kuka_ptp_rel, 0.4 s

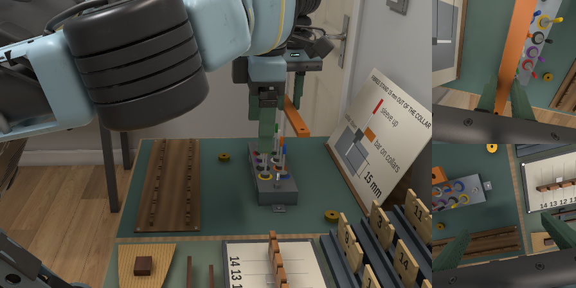R joints 137 24 -94 91 107 -93 67, 513 -86 1021, -1 0 -100, 0 -100 0, 110. L joints 133 21 -99 72 103 -89 -38, 603 124 980, 0 0 -100, -100 -2 0, 21. Torso joints 381. Base. Camera 418 -710 1303, 4 90 -44, 100 -4 0

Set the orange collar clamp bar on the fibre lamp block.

L: PTP_REL {A1 -1.48, A2 1.36, A3 0.04, A4 9.71, A5 -1.45, A6 3.02, A7 6.44}
L: GRIP(0.4)
